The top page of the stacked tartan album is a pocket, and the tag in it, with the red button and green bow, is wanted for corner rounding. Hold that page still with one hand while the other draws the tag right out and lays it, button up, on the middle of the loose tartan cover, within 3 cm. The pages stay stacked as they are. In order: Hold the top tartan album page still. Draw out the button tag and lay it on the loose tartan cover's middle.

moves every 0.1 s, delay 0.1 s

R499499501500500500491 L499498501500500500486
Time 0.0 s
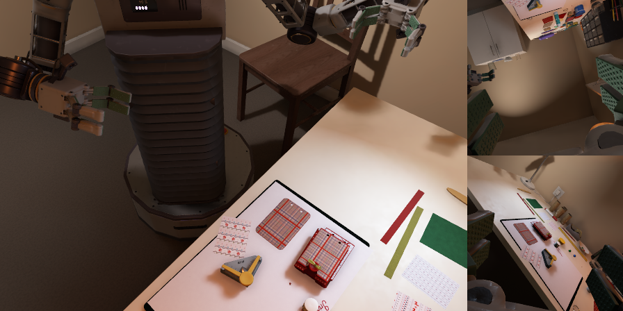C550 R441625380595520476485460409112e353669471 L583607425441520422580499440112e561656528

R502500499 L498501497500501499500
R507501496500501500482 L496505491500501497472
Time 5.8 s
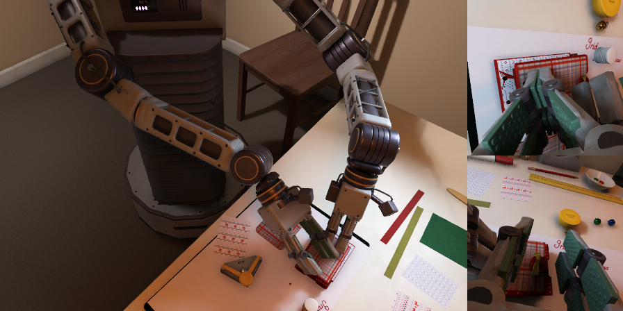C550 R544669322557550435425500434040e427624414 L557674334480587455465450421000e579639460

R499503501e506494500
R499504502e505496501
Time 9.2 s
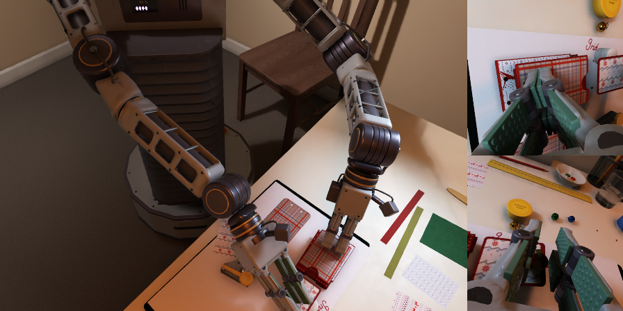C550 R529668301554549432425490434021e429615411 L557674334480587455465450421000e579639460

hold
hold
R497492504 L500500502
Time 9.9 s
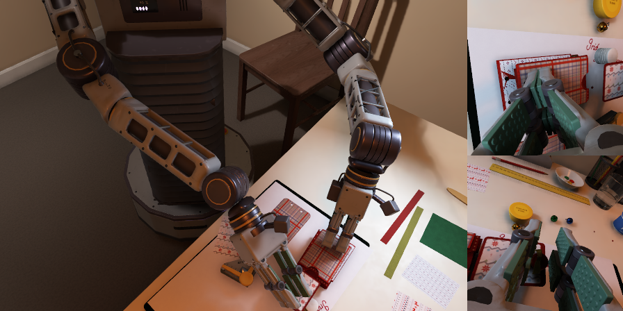C550 R528664306554549432425491434021e418615406 L558673335480587455465451420000e580639460

R497494530501501499500 L502485506500500500509
R497498536502501499500e478509496 L504482509
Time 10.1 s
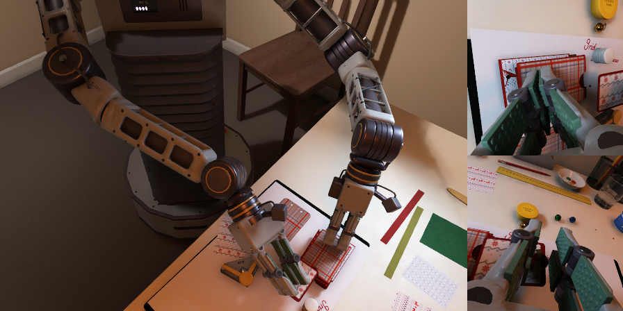C550 R528662312554549431425492435021e412617404 L559670336480587455465451420010e581638461

R497500541502501498500e479505495 L507480512500500500514
R496501546503501498500e479506497 L514478519
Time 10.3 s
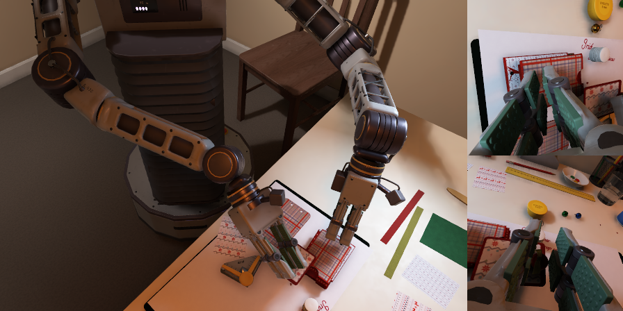C550 R527663320554549432424494436021e406619403 L560666338480587455465451420012e583636462

R497501550503501498500e481511501 L519477526500500500527
R497505550503501498500e486507500 L521480529
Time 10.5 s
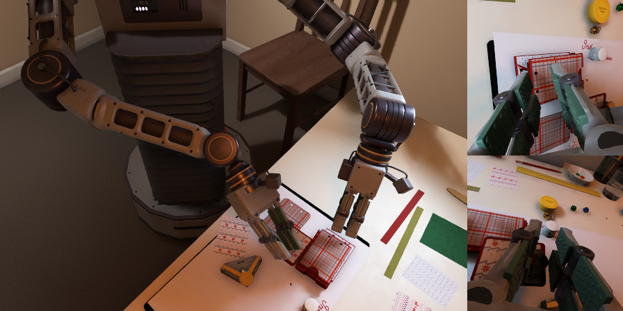C550 R527663331554550432423496436021e401621403 L565661343480587455465450420033e587633468

R498511546503501499500e493487494 L520485528500500500522
R498519532502501499500e504468489 L517488524
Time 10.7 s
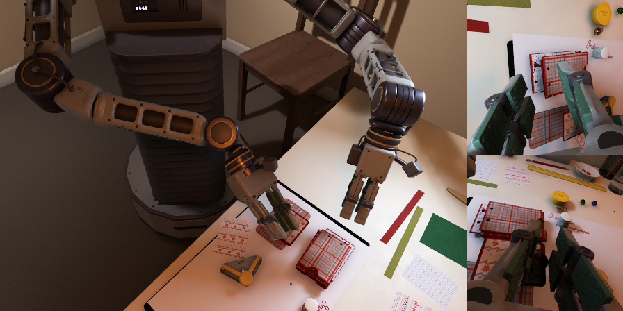C550 R527665341554550432423498437021e398619402 L569658349480587454465450421047e591630474

R498524518e514461490 L514490519501500500523
R497522508502500500500e517467494 L510493513
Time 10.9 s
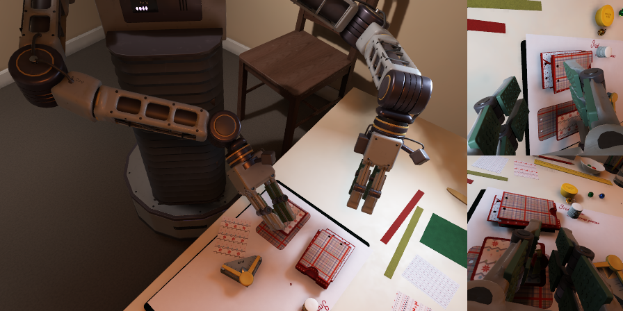C550 R527670346554550432422499437021e400611399 L573656354480587455465451420063e593628478

R497515502e514478498 L506494509
R498507501e509489500
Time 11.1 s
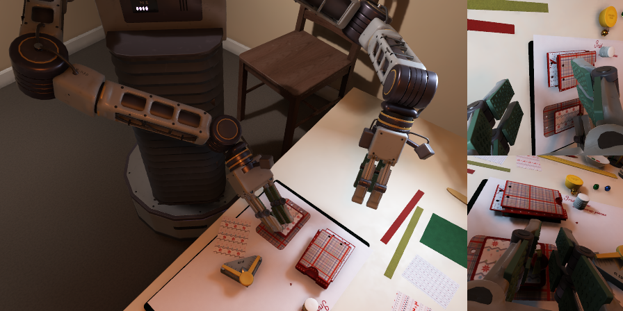C550 R526674346554551433422500437021e403606399 L574655355480587455465451420070e594626480

Re506496500 L499498503
hold
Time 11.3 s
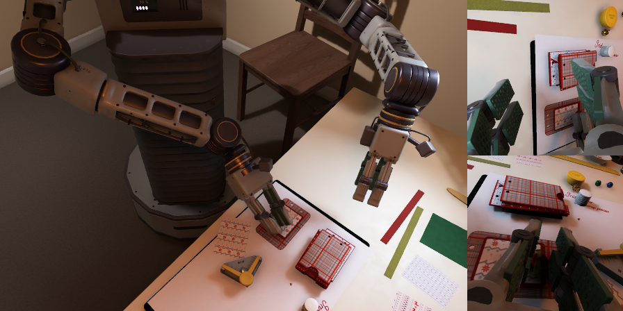C550 R526675346554551433422500437021e404604399 L574655356480587455465451420070e594626480

R499498501
hold
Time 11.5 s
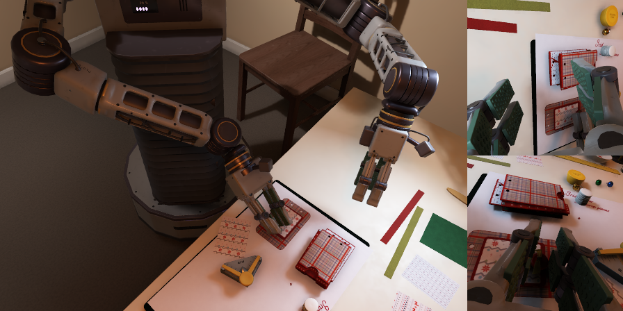C550 R526675346554551433422500437021e404604399 L574655356480587455465451420070e594626480

hold
hold
R498497502
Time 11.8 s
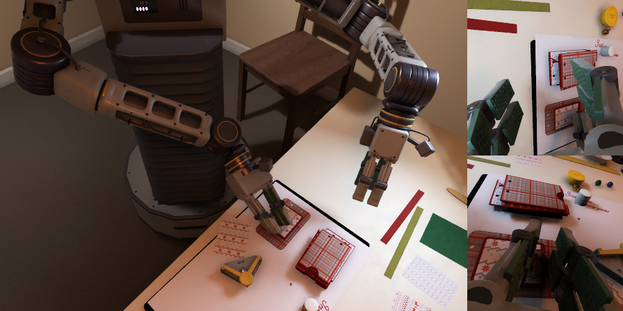C550 R526675346554551433422500437021e404604399 L574655356480587455465451420070e594626480

hold
R499497501
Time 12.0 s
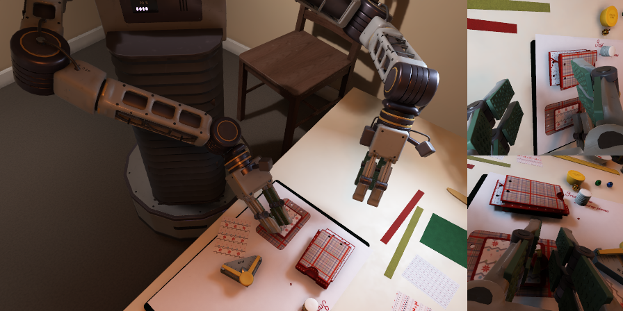C550 R526674346554551433422500437021e403604398 L574655356480587455465451420070e594626480

hold
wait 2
R501500500
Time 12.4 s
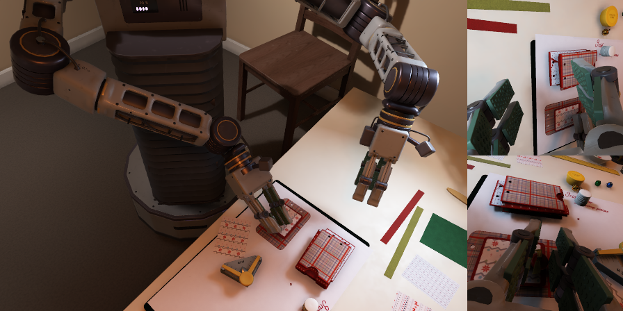C550 R526674346554551433422500437021e403604398 L574655356480587455465451420070e594626480

R502502499
R502503500
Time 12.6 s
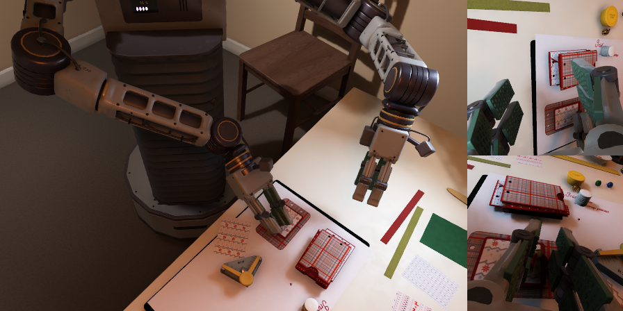C550 R527675346554551433422500437021e404605399 L574655356480587455465451420070e594626480

R502502500e509500502
R501502500e510497501
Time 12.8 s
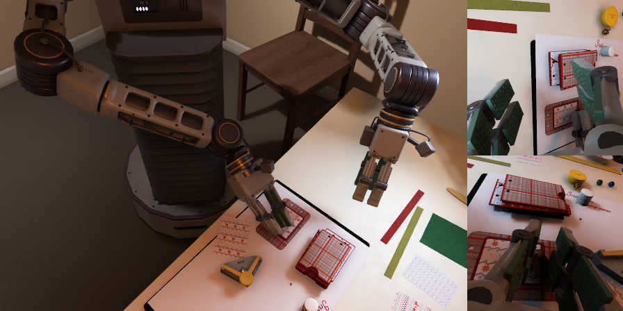C550 R528676346554551433422500437021e405605399 L574655356480587455465451420070e594626480

R498498501e502503500
R498498501e498507501
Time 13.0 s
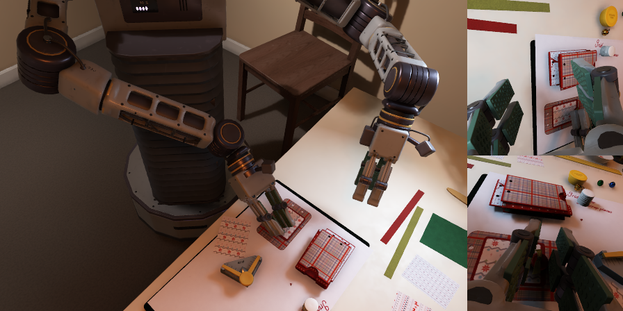C550 R528676346554551433422500437022e405605399 L574655356480587455465451420070e594627480

hold
hold
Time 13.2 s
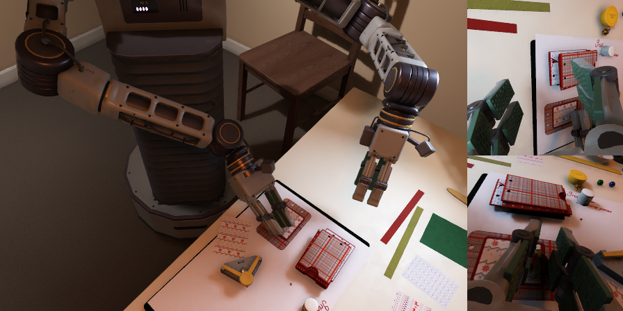C550 R528676346554551433422500437021e405605399 L574655356480587455465451420070e594626480

hold
hold
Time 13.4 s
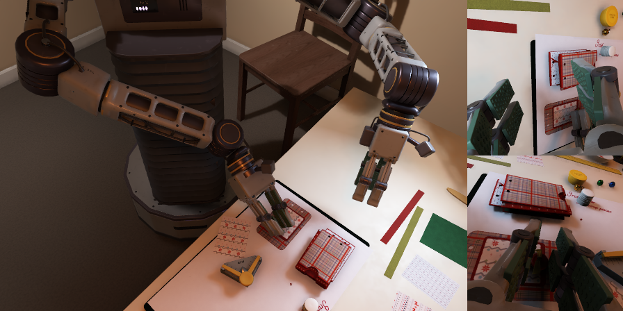C550 R528676346554551433422500437021e405605399 L574655356480587455465451420070e594626480

hold
R499498501500500500515
R500498501
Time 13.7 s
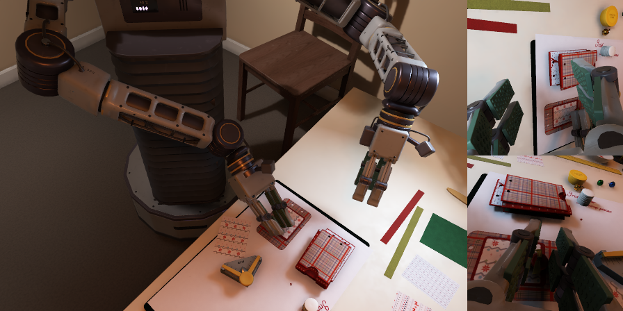C550 R528676346554551433422500437023e405605399 L574655356480587455465451420070e594626480

hold
hold
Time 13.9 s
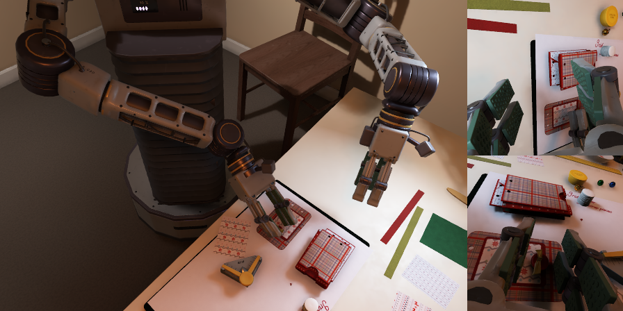C550 R528676346554551433422500437037e405605399 L574655356480587455465451420070e594626480

R499496500
R498490500
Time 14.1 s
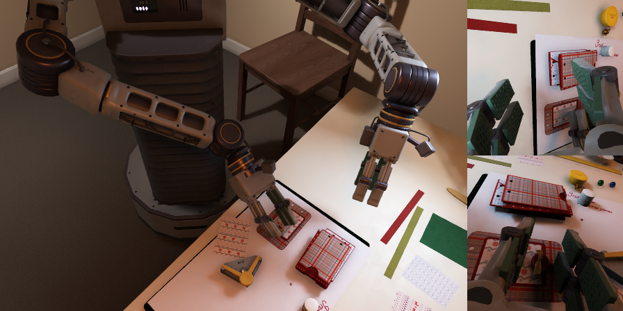C550 R528676346554551433422500437037e405605399 L574655356480587455465451420070e594626480

R497483502500501500511
R496476504
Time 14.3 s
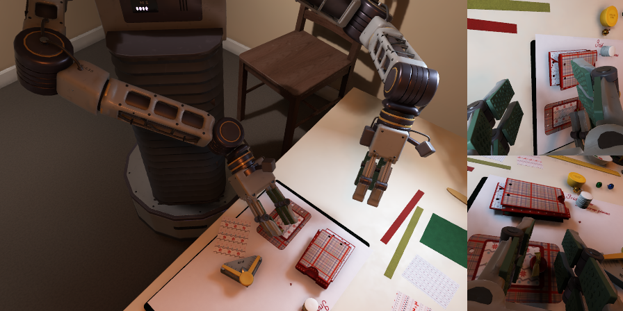C550 R527672346554551433422500438037e404603399 L574655356480587455465451420070e594626480

R492470508499500500519e492481495
R485468514
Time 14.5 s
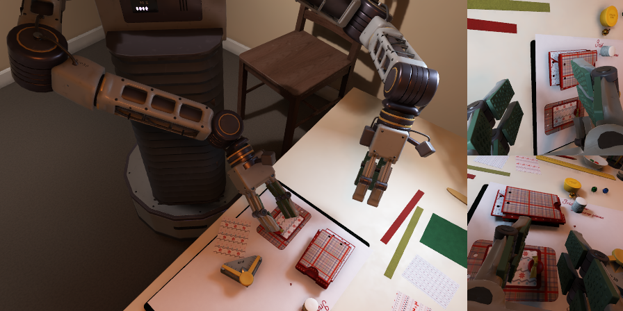C550 R526666347554551433422500438056e402599397 L574655356480587455465451420070e594627480

R481470518500500500507
R481475518
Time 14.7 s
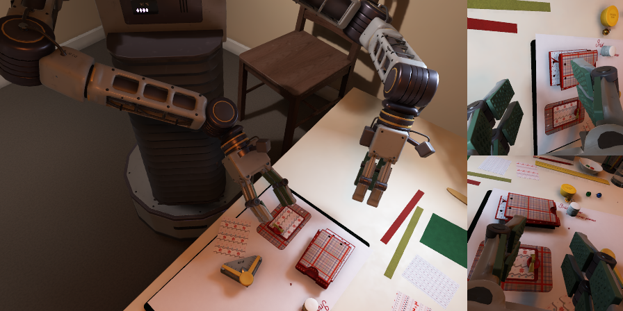C550 R522660351554551433422500437063e397595396 L574655356480587455465451420070e594627480

R484483515500500500507
R488490511
